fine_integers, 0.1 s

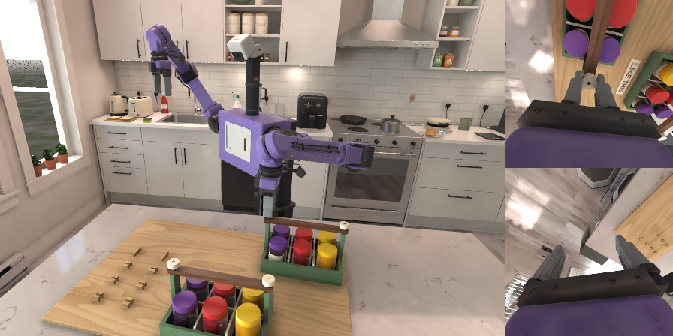R 385 -174 1403, 0 0 -100, 0 100 0, 94. L 321 450 1106, 0 -1 -100, 77 64 -1, 26. Base. Camera 867 1063 1564, -57 -74 -36, -79 61 2
38526,-17393,140260,-44,31390,1,9400,32118,45037,110637,13273,28470,-122,2626,0,0,0

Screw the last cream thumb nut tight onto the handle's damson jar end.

38603,-17422,140231,-43,31393,5,9400,32138,45031,110088,13282,28487,-102,55,7,0,4
